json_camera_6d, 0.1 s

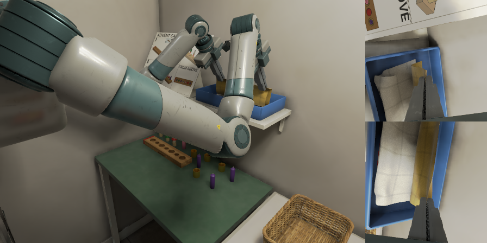R 300 -132 850, 45 56 70, 58 -78 24, 2. L 165 -191 983, 45 55 70, 58 -78 25, 2. Base. Camera 705, 0 -91 -41
{"right": {"position": [0.300, -0.132, 0.850], "rotation": [-0.679, -0.295, 0.672, 0.579, -0.777, 0.245], "gripper": 0.002}, "left": {"position": [0.165, -0.191, 0.983], "rotation": [-0.685, -0.296, 0.666, 0.576, -0.779, 0.246], "gripper": 0.002}, "base": [0.000, 0.000, 0.000]}

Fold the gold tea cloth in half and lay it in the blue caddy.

{"right": {"position": [0.292, -0.121, 0.847], "rotation": [-0.680, -0.295, 0.672, 0.591, -0.763, 0.263], "gripper": 0.002}, "left": {"position": [0.157, -0.179, 0.981], "rotation": [-0.685, -0.291, 0.668, 0.588, -0.762, 0.271], "gripper": 0.002}, "base": [0.000, 0.000, 0.000]}
